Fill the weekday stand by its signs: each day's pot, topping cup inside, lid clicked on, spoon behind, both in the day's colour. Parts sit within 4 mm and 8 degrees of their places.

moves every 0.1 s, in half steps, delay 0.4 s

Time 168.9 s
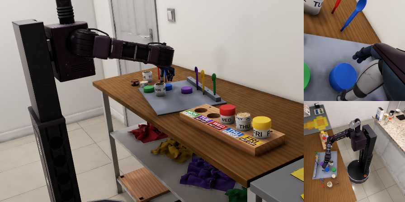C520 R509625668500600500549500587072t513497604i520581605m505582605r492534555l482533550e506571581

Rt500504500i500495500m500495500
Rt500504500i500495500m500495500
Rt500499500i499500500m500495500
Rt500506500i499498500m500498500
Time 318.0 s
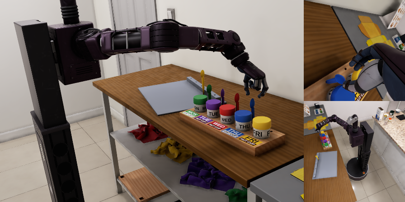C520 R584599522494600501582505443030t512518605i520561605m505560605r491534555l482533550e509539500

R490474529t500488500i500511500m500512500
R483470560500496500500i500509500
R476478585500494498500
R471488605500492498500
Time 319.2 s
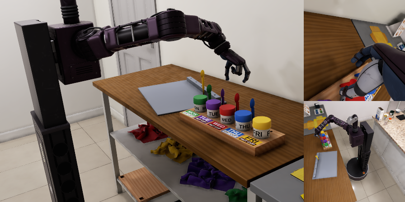C520 R574593559496600500588503452054t512506605i520572606m505572605r491534555l482533550e516531517

R468498611500488498500e504482585
R468498613502488498500e502490587
R466500610500488498500e498498585
R466500612500488498500e491490594
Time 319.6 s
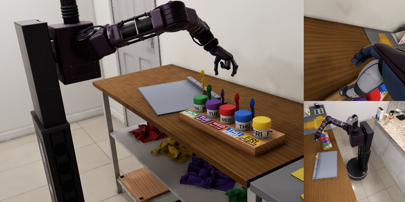C520 R568593581498600499591502459054t512506605i520572606m505572605r491534555l482533550e519526533

R466500612500488498500e486494597
R468502611502490498500e483504593
R468504609502490498500
R472504599
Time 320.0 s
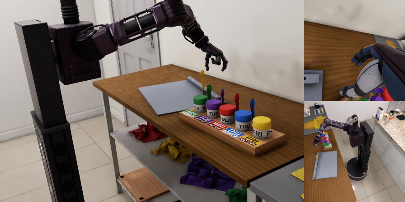C520 R561593603499600499594501467054t512506605i520572606m505572605r491534555l482533550e518524551

R474508585500494498500
R479514560
R487520536
R494514515
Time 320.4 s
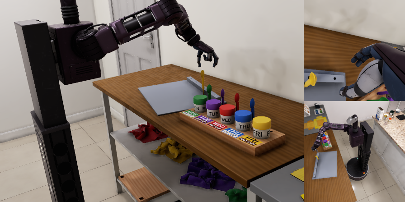C520 R556594624499600500596501473054t512506605i520572606m505572605r491534555l482533550e514527569

hold
hold
hold
hold
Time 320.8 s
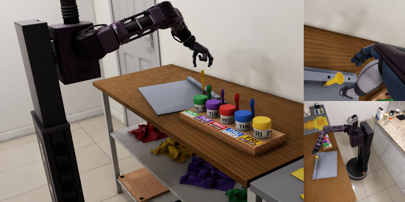C520 R553598633500600500597500475054t512506605i520572606m505572605r491534555l482533550e512531577

hold
R498498500
hold
R496498499
R496498499
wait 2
R498516502t500503500i500496500m500495500
R500534502
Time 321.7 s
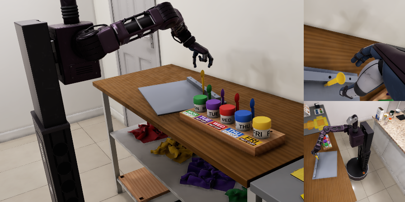C520 R553597633500600500597500475054t512506605i520572606m505572605r491534555l482533550e512531577

R500544502i500496500m500495500
R498540500t500502500i500495500m500495500
R496536499t500503500i500495500m500495500
R496532499500500500500i500495500m500495500
R498530502t500503500i500494500m500495500
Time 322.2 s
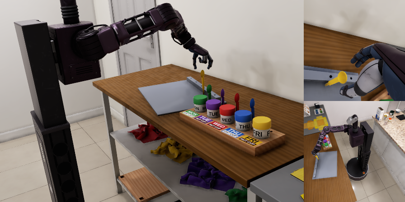C520 R553602633500600500597500475048t512508605i520569606m505568605r491534555l482533550e512534578

R498526502t500504500i500494500m500495500
R498522502t500504500i500494500m500495500
R496518499t500505500i500494500m500495500
R498510500t500506500i500494500m500495500
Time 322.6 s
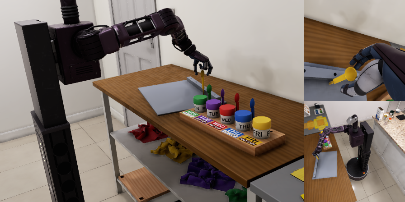C520 R553609633500600500597500475039t512511605i520563606m505562605r491534555l482533550e512538579

R498504500t500506500i500493500m500495500
Rt500507500i500493500m500495500
Rt500507500i500493500m500495500
Rt500507500i500493500m500494500
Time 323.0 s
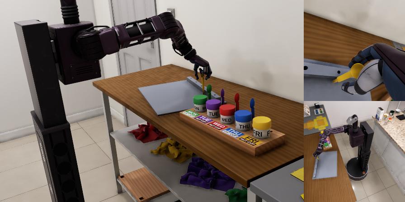C520 R553613633500600500597500475025t512517605i520554606m505555605r491534555l482533550e512541579

Rt500507499i500494499m500494499
Rt500507500m500494500
Rt500506500m500495500
Rt500506500
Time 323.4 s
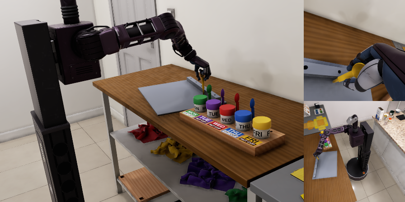C520 R553614633500600500597500475012t513524605i520547606m505550606r491534555l482533550e512541579

Rt500504498i499499499m500498498l500500499
Ri499499500r500500498l500500498
hold
Rr500500498l500500498
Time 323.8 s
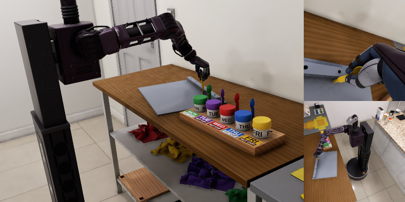C520 R553614633500600500597500475000t513530606i520542605m506544606r491534555l482533550e512541579

hold
hold
R498480500
R501460496
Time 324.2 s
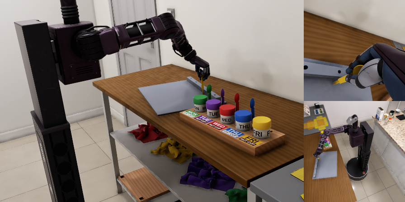C520 R553614633500600500597500475000t513530604i519542605m506545605r491534553l482533548e512541579

R511440479
R524434459500502500500
R540442433500504500500
R553458413500506500500
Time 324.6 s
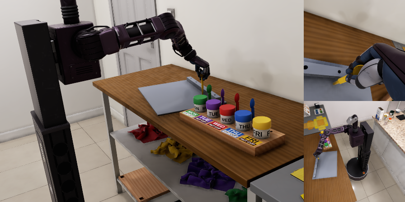C520 R553612633500600500597500475000t513530604i519541605m506544605r491534553l482533547e512539579

R559476399500508500500
R557486395500508500500
R553494394500508500500e515488425
R549498394500510500500
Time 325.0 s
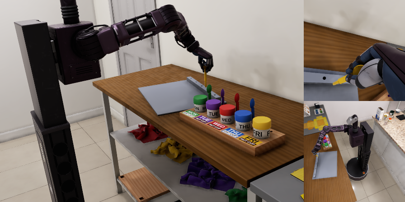C520 R559600624500600500596500473000t513530604i519541605m506544605r491534553l482533547e516531567

R548498392498510500500
R544500389498512500500e507510422
R542498387500512500500e504518416
R538498386500512500500
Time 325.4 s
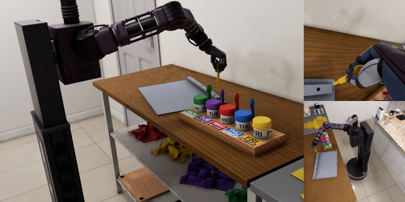C520 R572598600500600501594500467000t513530604i519541605m506544605r491534553l482533547e519529552

R536498386500512500500
R532498387500512498500e494520426
R528498387500512498500
R527500381498512500500
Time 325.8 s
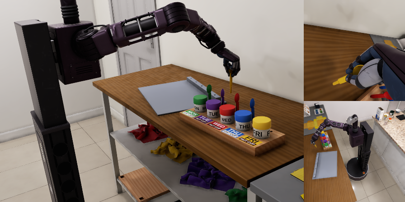C520 R581598581500600501592501460000t513530604i519541605m506544605r491534553l482533547e520531536

R525500382498510500500
R521500382500510500500e483522437
R517500381500510500500e481528437
R515502381500510500500e481522447
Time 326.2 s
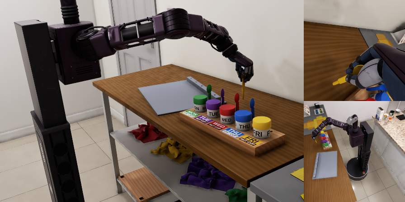C520 R588598558500600501588501453000t513530604i519541605m506544605r491534553l482533547e518534522

R511506380500508500500e480514453
R508510386500508498500
R505514396
R500518411498504500500
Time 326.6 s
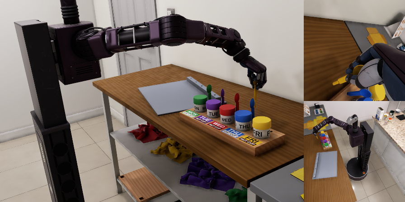C520 R593599531499600501584501446000t513530604i519541605m506544605r491534553l482533547e515538511

R499524439
R499526467
R499520490
R498508498
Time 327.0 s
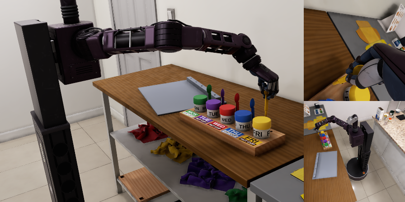C520 R594601512500600501583501444000t513530604i519541605m506544605r491534553l482533547e511541503

R498502502
hold
hold
hold
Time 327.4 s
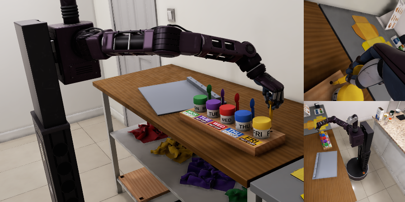C520 R595606506499600501582501443000t513530604i519541605m506544605r491534553l482533547e511543503

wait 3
R497498504
hold
hold
R496498501
hold
R498498502498500498500
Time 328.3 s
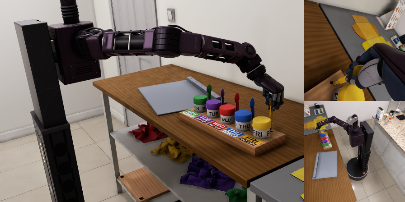C520 R595606506500600501582501443000t513530604i519541605m506544605r491534553l482533547e511543503

R501500506497500495500
R501502508497500495500
hold
R497502504498500500500e498512498
R498504502e500514500
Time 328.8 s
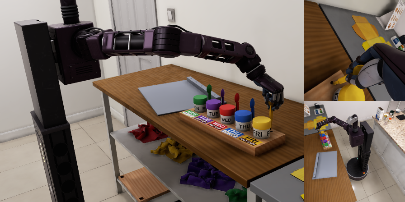C520 R595606506501600500582499443000t513530604i519541605m506544605r491534553l482533547e511543503

R496506499e500508500
R496508501
R498508502
R498510502
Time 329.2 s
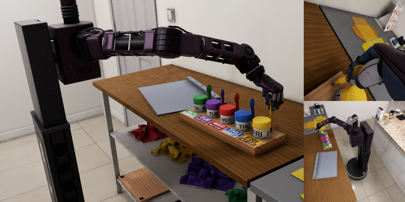C520 R595607507502600498582498443000t513530604i519541605m506544605r491534553l482533547e512545503

R498510502
R498512502
R498512502
R498510502
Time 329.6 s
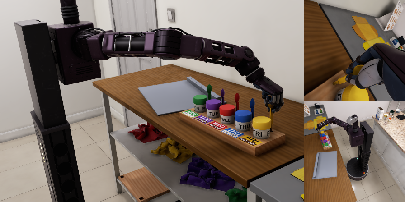C520 R595609507502600498582498443000t513530604i519541605m506544605r491534553l482533547e512546503

R496510501
R496510501
R498510502
R498506500
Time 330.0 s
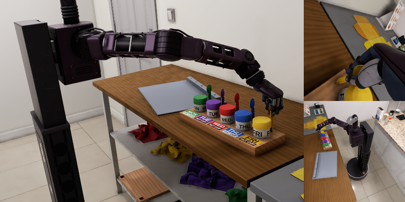C520 R595612507502600498582498443000t513530604i519541605m506544605r491534553l482533547e512547504

hold
hold
hold
R498498502t500501500m500499500
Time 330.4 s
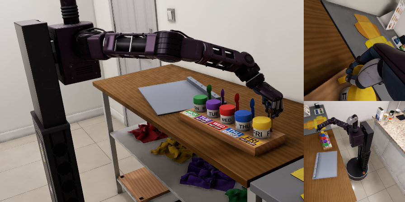C520 R595614507502600498582498443000t513530604i519541605m506544605r491534553l482533547e512548505

Rt500501500m500499500
Rt500498500i500502500m500502500
Rt500496500i500505500m500504500
Rt500491500i500513500m500511500r500500501l500500501
Rt500488500i500519500m500515500r500500502
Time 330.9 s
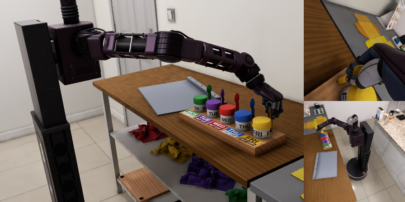C520 R595614507502600498582498443001t513530604i519541605m506545605r491534553l482533547e512548505

Rt500492500i500515500l500500501
Rl500500501
Rr500500501
Rl501500501
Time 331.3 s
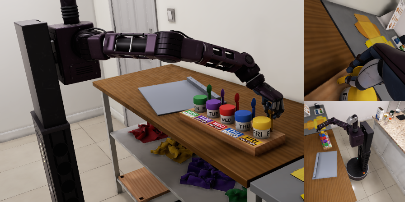C520 R595614507502600498582498443020t513522605i519553605m506555605r491534554l482533548e512548505

hold
hold
hold
hold
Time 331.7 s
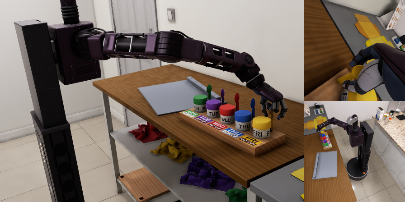C520 R595614507502600498582498443031t513518605i519561605m506561605r491534555l482533549e512548505

R498494502
R498484502
R496472499
R491464495
R491466493
R493480495
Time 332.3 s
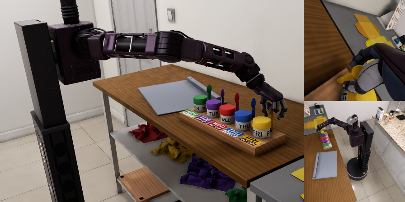C520 R595613507502600498582498443031t513518605i519561605m506561605r492534555l482533550e512547504

R496492499
R498498502
hold
R498496502t500495500i501504500m499505500
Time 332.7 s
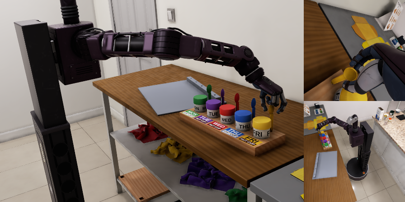C520 R594608506502600498582498443031t513518605i519561605m506561605r492534555l482533550e511545502

R498480502t500485500i501514500m499515500
R498458502
R493434503i500509500m500509500
R489416508
R473410522
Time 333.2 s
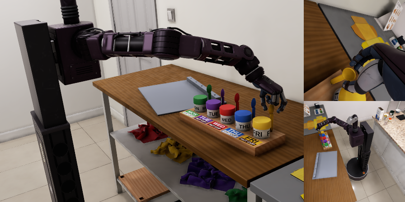C520 R594606506502600498582498443042t513512605i520567605m505567606r492534555l482533550e511545501

R456418538
R440440552
R428462565
R421484572e481486479
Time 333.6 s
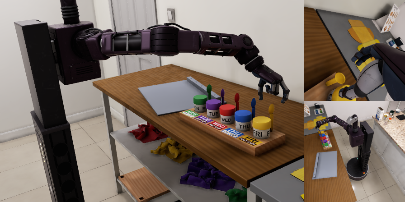C520 R593594507502600498582497443060t513503605i520576605m505576606r492534555l482533550e508540498

R421498572e485468490
R426508566e492458501
R435512557e493456505
R454506538e497466508
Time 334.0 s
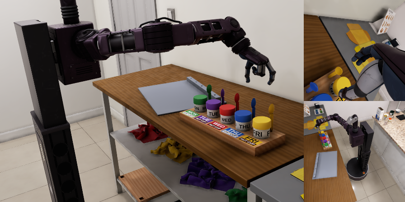C520 R579583519502600498582497443061t513503605i520576605m505576606r492534555l482533550e503537493

R477498519e497480504
R491494507e500494502
Re500494502
hold
